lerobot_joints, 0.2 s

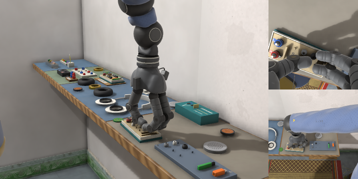R joints 128 2 -118 117 -50 22 -107, 560 145 21, 0 1 -100, 64 -77 -1, 3, tips 0 -14 159, 15 14 160, -15 9 159. Torso joints 456. Camera 473 -696 361, 6 96 -26, 100 -6 0
{"j1.pos": 127.6, "j2.pos": 2.3, "j3.pos": -118.4, "j4.pos": 117.2, "j5.pos": -49.8, "j6.pos": 22.3, "j7.pos": -106.6, "grip.pos": 2, "thumb_x.pos": 0.0, "thumb_y.pos": -14.1, "thumb_z.pos": 159.1, "index_x.pos": 15.2, "index_y.pos": 14.3, "index_z.pos": 160.3, "middle_x.pos": -15.2, "middle_y.pos": 9.1, "middle_z.pos": 159.1, "t1.pos": 456.1}

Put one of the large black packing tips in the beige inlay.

{"j1.pos": 127.6, "j2.pos": 2.3, "j3.pos": -118.4, "j4.pos": 117.2, "j5.pos": -49.8, "j6.pos": 22.3, "j7.pos": -106.6, "grip.pos": 1, "thumb_x.pos": 0.0, "thumb_y.pos": -13.6, "thumb_z.pos": 158.0, "index_x.pos": 15.2, "index_y.pos": 13.3, "index_z.pos": 160.3, "middle_x.pos": -15.2, "middle_y.pos": 9.7, "middle_z.pos": 159.0, "t1.pos": 456.1}
